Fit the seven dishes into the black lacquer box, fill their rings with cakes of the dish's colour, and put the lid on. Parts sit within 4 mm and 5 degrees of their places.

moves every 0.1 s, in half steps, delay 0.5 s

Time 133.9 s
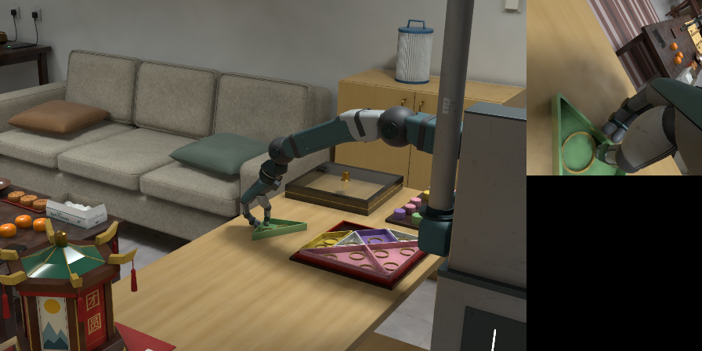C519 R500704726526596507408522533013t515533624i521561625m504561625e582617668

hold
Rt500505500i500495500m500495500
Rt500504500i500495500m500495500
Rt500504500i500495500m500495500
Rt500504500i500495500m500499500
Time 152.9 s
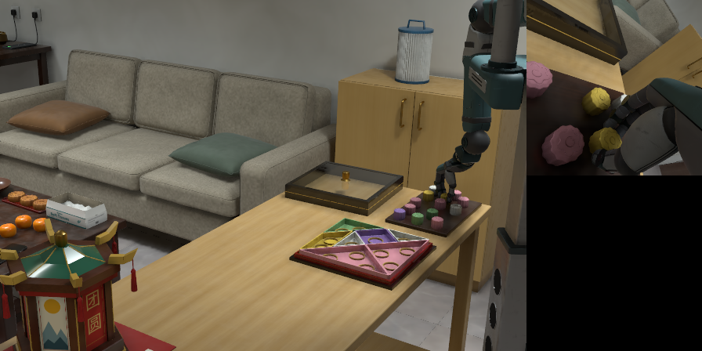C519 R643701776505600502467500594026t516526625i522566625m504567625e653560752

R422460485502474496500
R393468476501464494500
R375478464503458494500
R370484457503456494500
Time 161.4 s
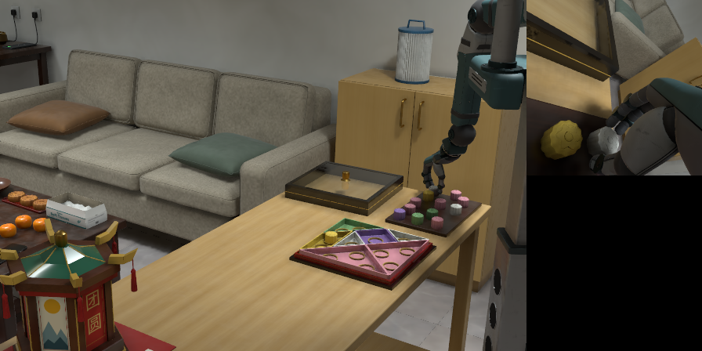C519 R638701793510599505460500591039t515520625i521573625m504574625e653561751

hold
R498500500
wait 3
Rt501507500i501497501m500497501
hold
Rt501507500m500497501
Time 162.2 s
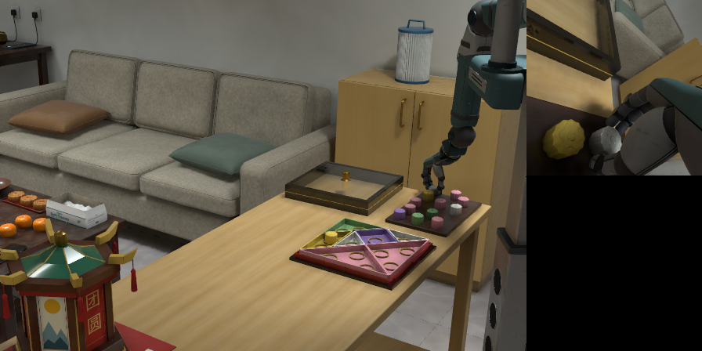C519 R638701793509599505459499591039t515520625i521573625m504574625e652562751

Ri500496500m500496500
Ri500495499m500495499
Rt500501500
hold
hold
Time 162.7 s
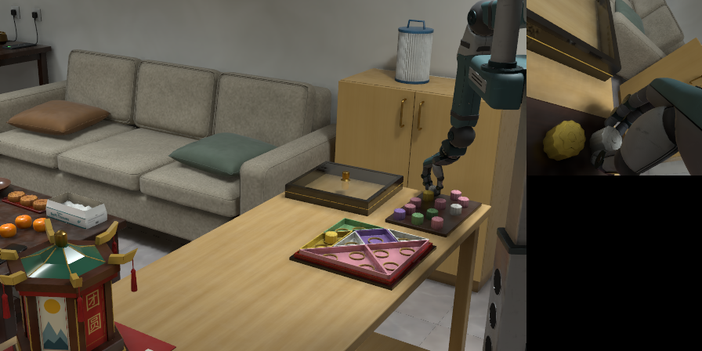C519 R638701793509599505459499591031t516525625i522571626m504571626e652562751

hold
R502480500
R498460498500498500500
R482450486500496500500
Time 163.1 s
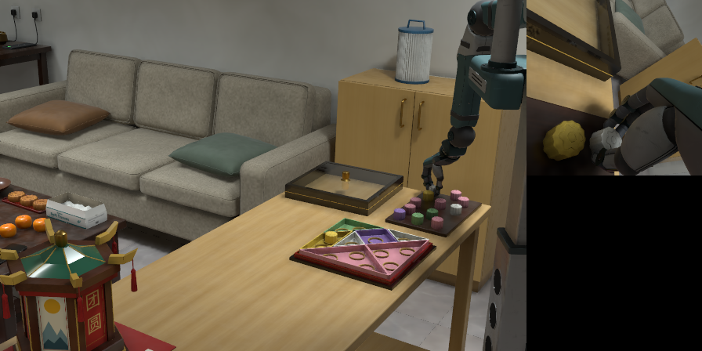C519 R638701793509599505459499591025t516527625i522567625m504567625e652562751

R464452468498494502500
R437460443496490504500
R416468421495486505500
R408478404493482505500
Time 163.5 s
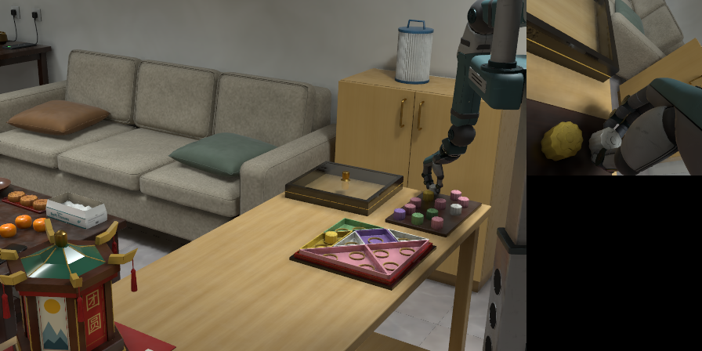C519 R638699793509599505459499591025t516526625i522566625m504567625e652561751

R409484396493482507500
R414492387493482507500
R420496382493482507500
R427498376493480507500
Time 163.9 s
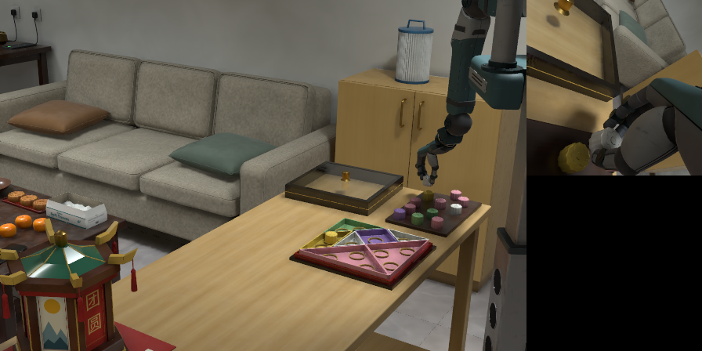C519 R629690785507600504454500589025t516526625i522566625m504567625e647550750

R437500370493480505500
R448502367491480505500
R456504362491480505500
R468506359491480505500
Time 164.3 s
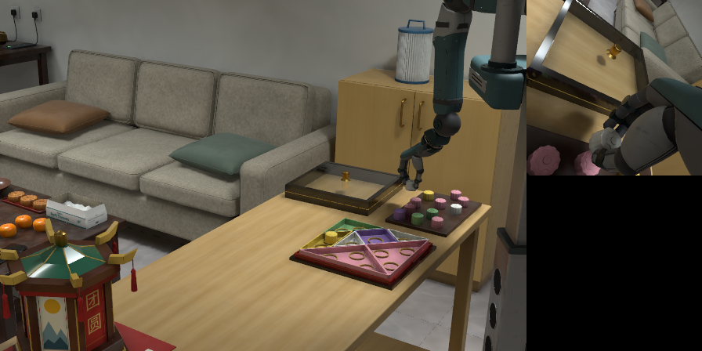C519 R612687763503600500443502582025t516526625i522566625m504567625e632545743

R478508360488480503500
R489516368490480503500
R497524384490482503500
R502532417492488503500
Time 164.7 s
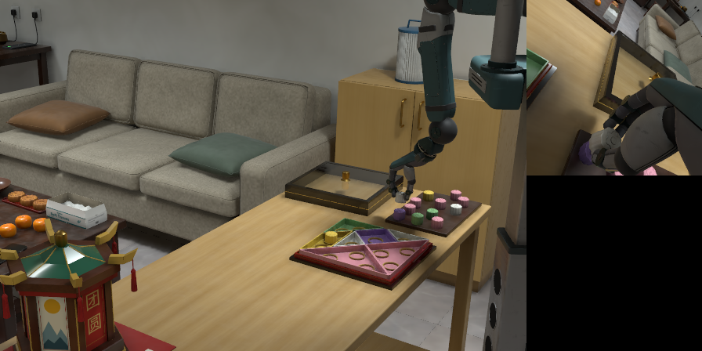C519 R600687737500600495432504573025t516526625i522566625m504567625e616546731

R502532451496494500500
R500522480
hold
R498500498500500500500
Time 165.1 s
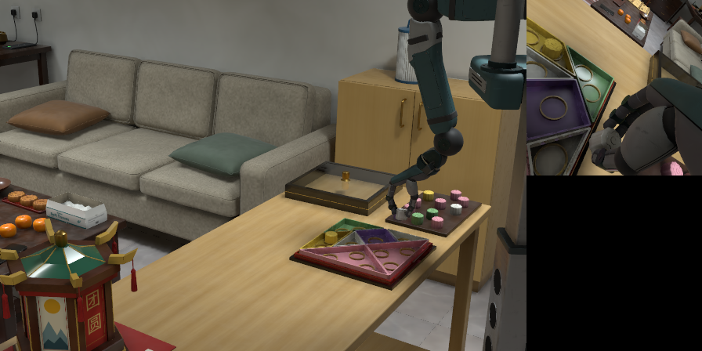C519 R597689710499599488422506562025t516526625i522566625m504567625e603549715

hold
hold
hold
R500510498
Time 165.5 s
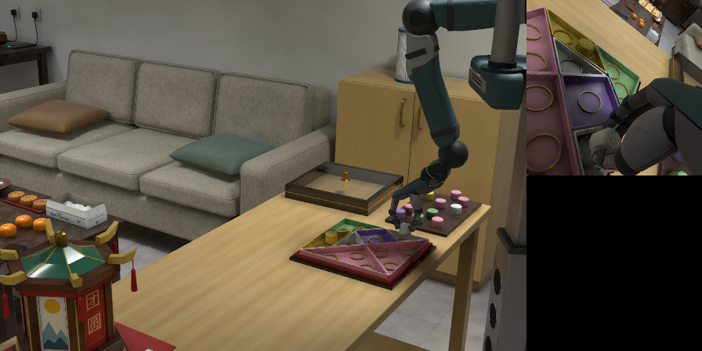C519 R598695701499599485419508559025t516526625i522566625m504567625e599557707

R500522496
R500526498500500500500
R500522502
R503514506
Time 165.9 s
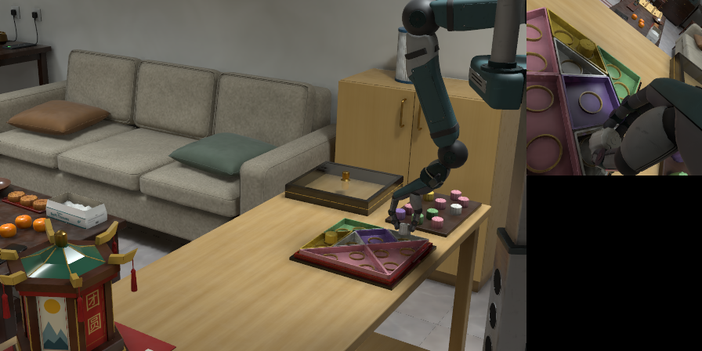C519 R598694701499599485419508559025t516526625i522566625m504567625e599557706

R503506506
R502500504i499500501
R500498502500500500500
hold
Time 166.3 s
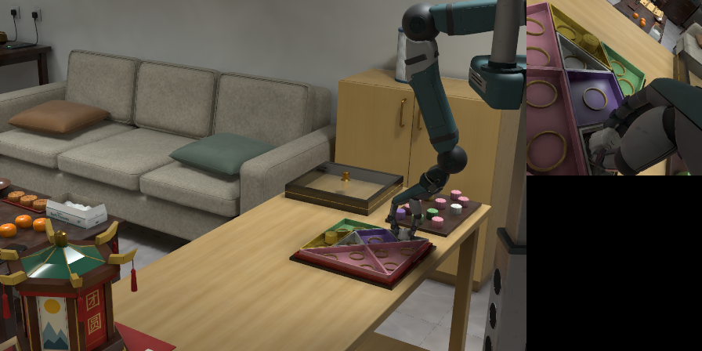C519 R597698700499599485419508558025t516526625i522566625m504567625e599560706

hold
R502500500
hold
hold
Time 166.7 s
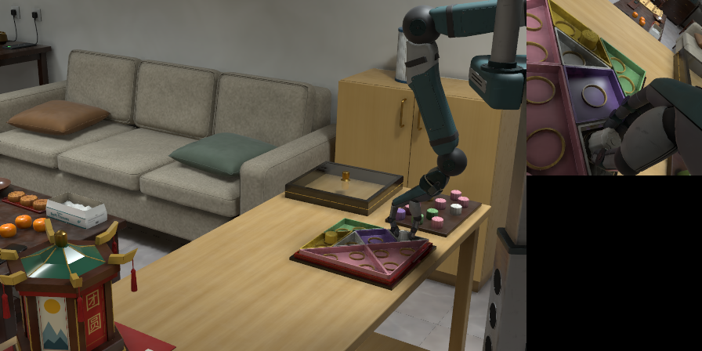C519 R598700701499599485419508559025t516526625i521566626m504567625e599562706

hold
hold
R502500502
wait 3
Rt499493499i501508499m500508500
R500498500t499491499i501509499m500509500
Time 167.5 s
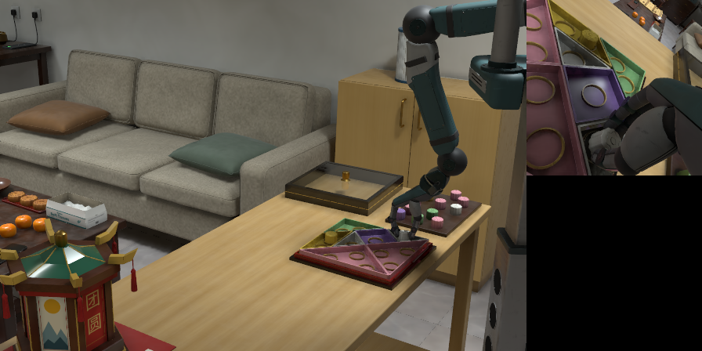C519 R598700701499599485419508559025t516527625i521566626m504567625e599562707

R500496500i501509499
R500490498t500497500m500502500
R500480498t500501500i500504500m500499500
R502474496i500501500
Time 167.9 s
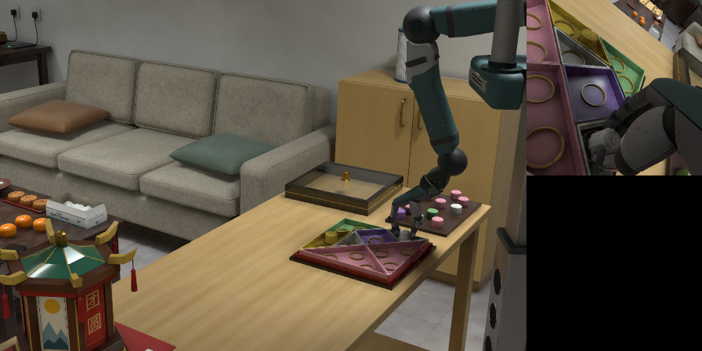C519 R598700701499599486420508559025t516527625i521566626m504567625e600562707

R518480478500496500500i499498500
R532494460500490500500
R528506467i500497500
R513508486
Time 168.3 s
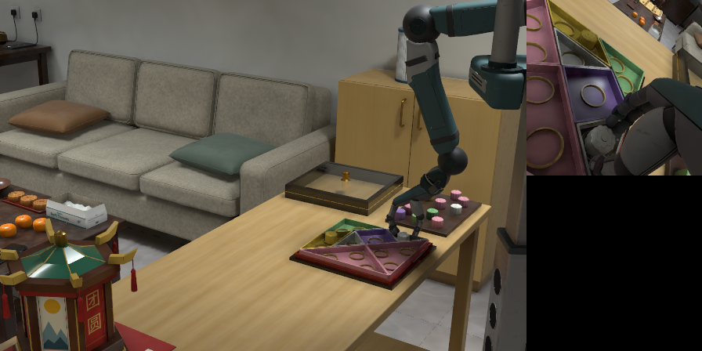C519 R598699701499599485420508559042t515518624i522575625m504575625e599561707

R502490500500500500500
R501468508
R506452532502508500500
R513450557504514500500
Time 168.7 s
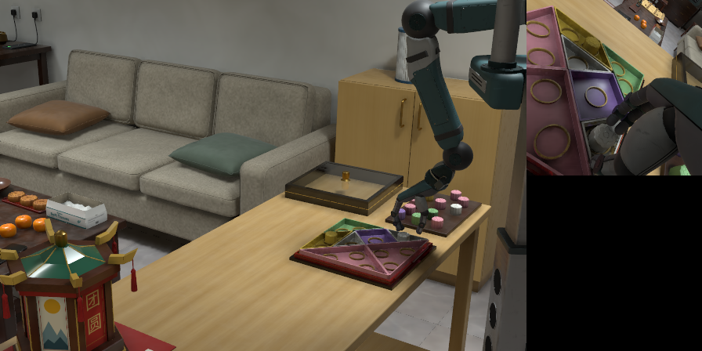C519 R601695697499599486418508556039t515520624i521575625m504574625e598559705

R524460586508520499500
R534474605510524499500
R547488611510528499500
R555496610510528499500
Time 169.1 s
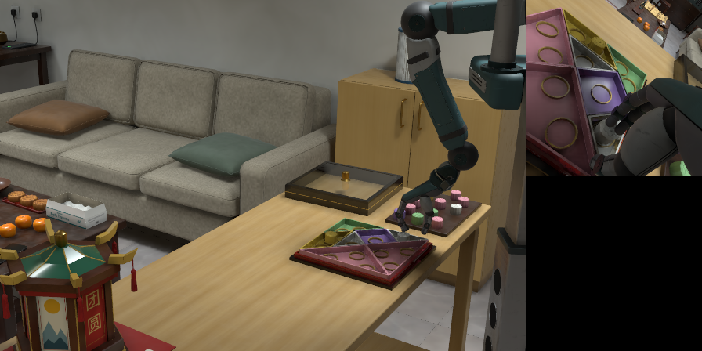C519 R603693696500599486417507555039t515520624i521573625m504574625e598558704

R565502607510528497500
R570508601509526495500
R568516583507522495500
R558524564506518497500
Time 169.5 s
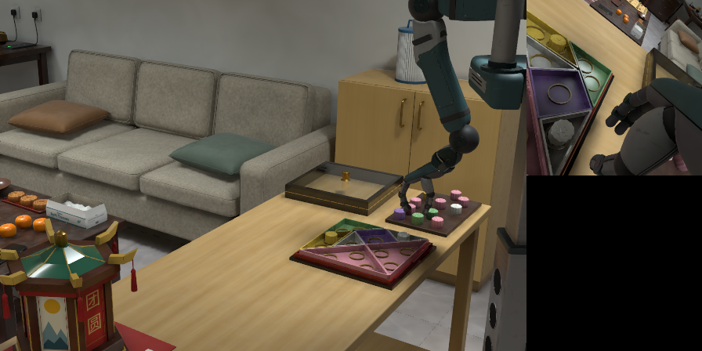C519 R607685712498600491425505566039t515520624i521573625m504574625e606549719

R537530538504512498500
R518530516
R507520505
hold
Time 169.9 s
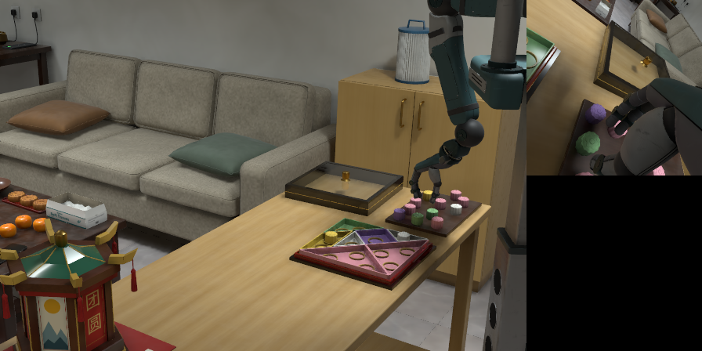C519 R618685733499600497439502580039t515520624i521573625m504574625e622548736

hold
R500500500
hold
hold
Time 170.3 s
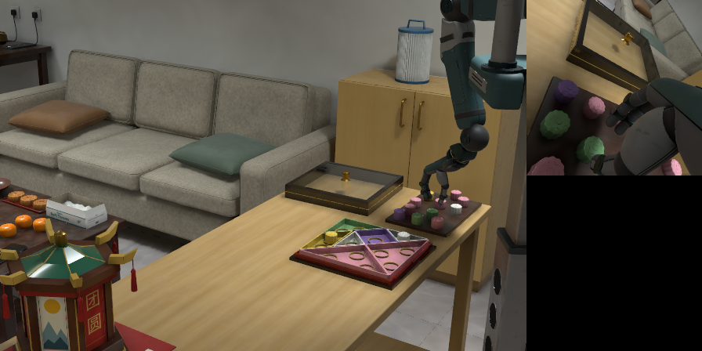C519 R626691742500600500447500585039t515520624i521573625m504574625e631553742

hold
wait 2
R498520502
R496538504500502502500
R498546504
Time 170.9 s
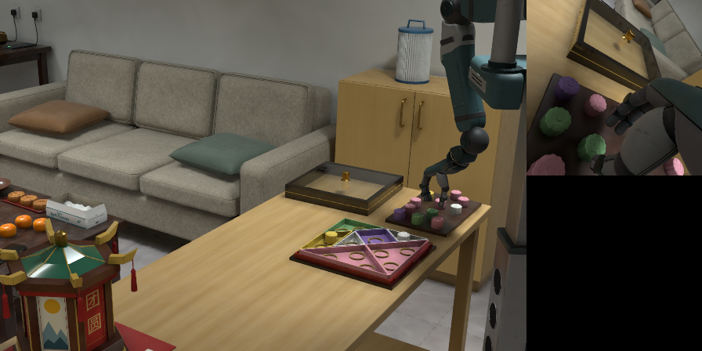C519 R626692743500600500447500585039t515520624i521573625m504574625e631555742

R498540502
R500526500
hold
hold
hold
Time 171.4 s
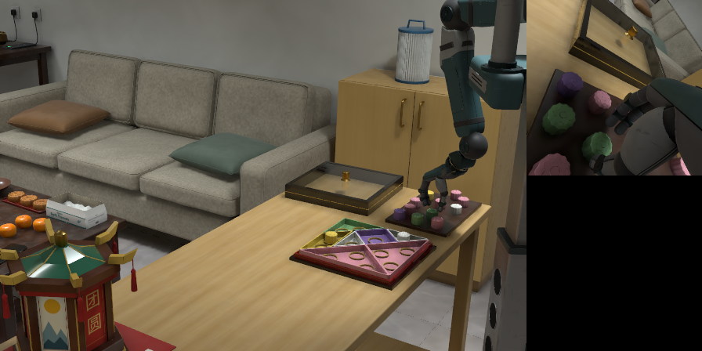C519 R626697743500600500448500585039t515520624i521573625m504574625e631558742

Rt501505500i500497500m500497500
hold
Rt501505500m500497500
Rt500504500i500497500m500497500
Rm500496500
Ri500497500
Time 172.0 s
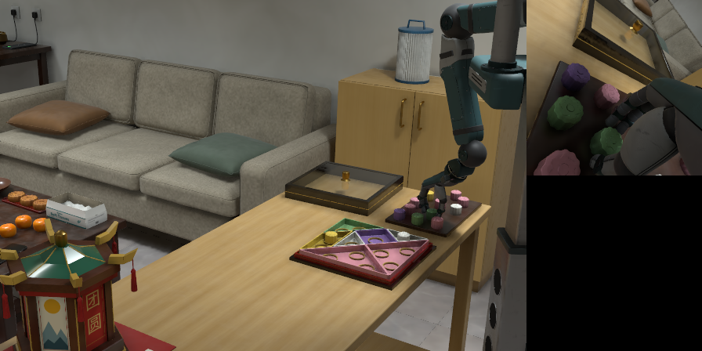C519 R626701743500600500448500585039t515520624i521573625m504574625e631564742

Ri500497500m500497500
hold
hold
hold
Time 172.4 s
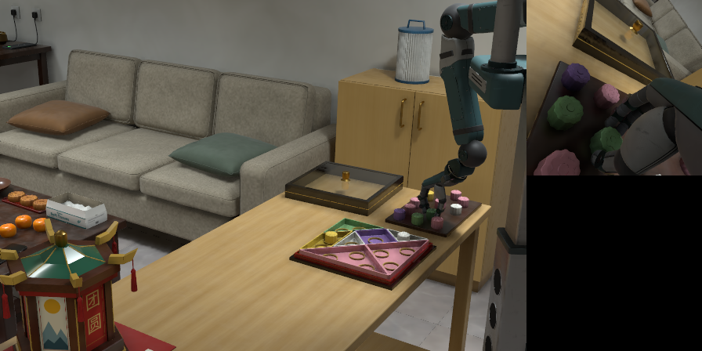C519 R626701743500600500448500585030t516525624i521570625m504570625e631564742

R500478500
R496458500500498500500
R478444499502490498500
R453444493505478495500
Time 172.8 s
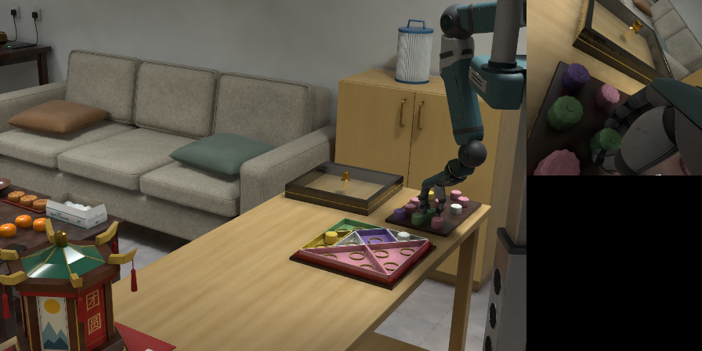C519 R626701743500600500448500585026t516526624i521567625m504567625e631564742

R416454484507460493500
R384468471511448491500
R368484459513442490500
R365494447513442492500
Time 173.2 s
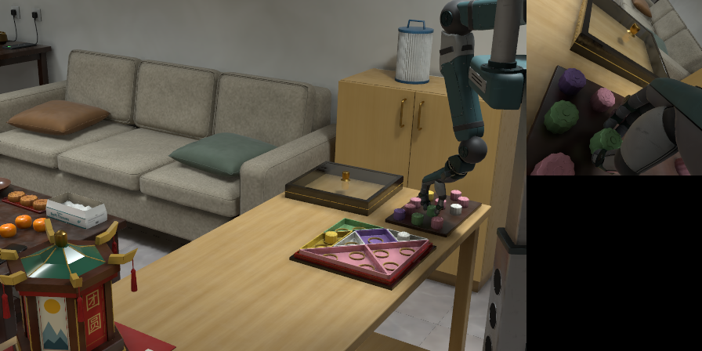C519 R625697743500600500447500585025t516526624i521567625m504567625e631560742

R368500437513442492500
R375504428513444492500
R386510423513448494500
R405518424512456497500
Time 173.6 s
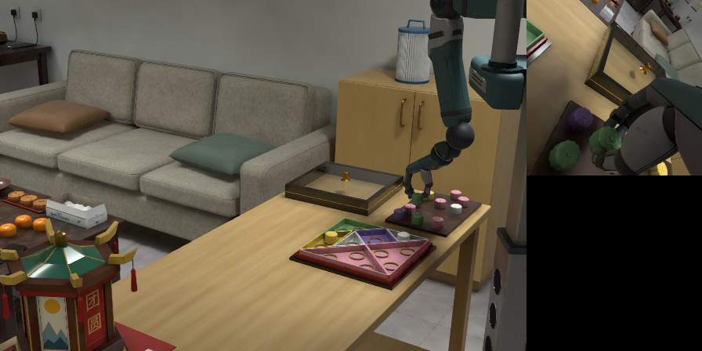C519 R610688741504600506428499569025t516526624i521567625m504567625e620549734

R435524443508470499500
R464528466504484500500
R484520484
hold
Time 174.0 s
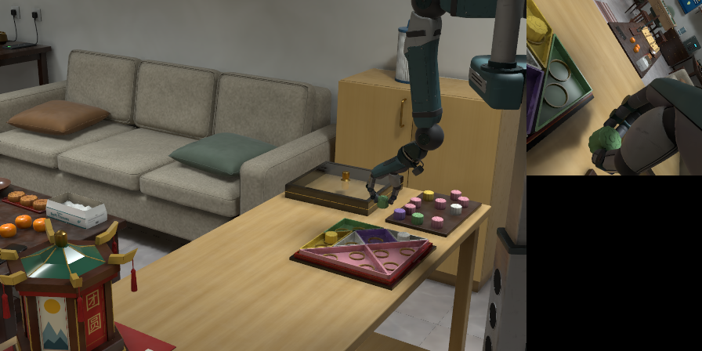C519 R584687729505598518406499534025t516526624i521567625m504567625e605547717

hold
R502498498500500500500
R502502498
R502514498
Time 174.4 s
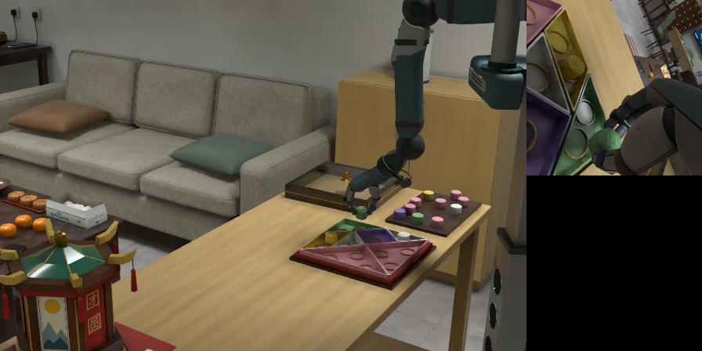C519 R570692718502597525401499512025t516526624i521567625m504567625e598552706

R502528498
R502534498
R500532498
R501520494
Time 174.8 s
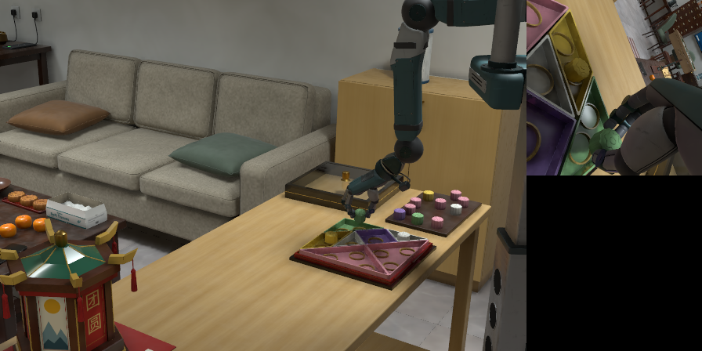C519 R569693718502597525401499511025t516526624i521567625m504567625e598553705

R501508492500500502500
R499500494
R500502498500500500500
hold
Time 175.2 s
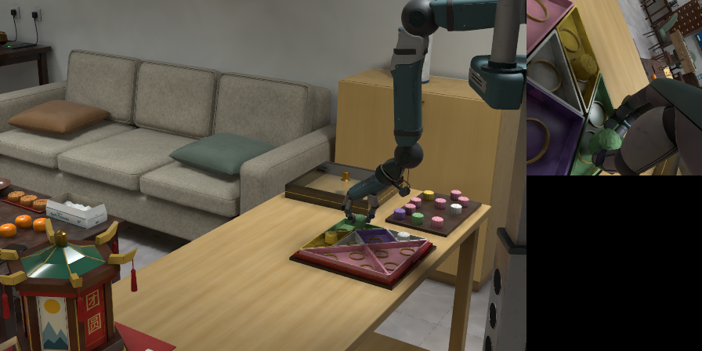C519 R570697717502597525401499511025t516526624i521567625m504567625e598557705

hold
hold
hold
hold
